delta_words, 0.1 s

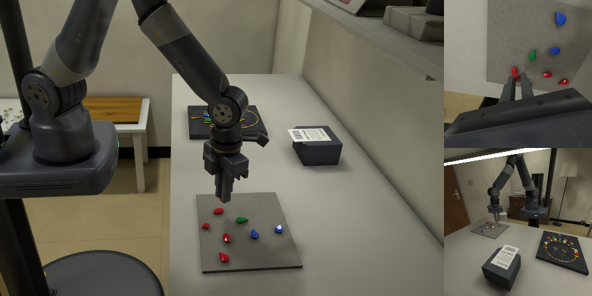R 26 536 686, 0 100 -1, 57 0 -82, 14. Base. Camera 1428, 2 51 86, 100 -4 0

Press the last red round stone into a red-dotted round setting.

R left 1 up 7 away 52 ccw 2 close 14 B500500500
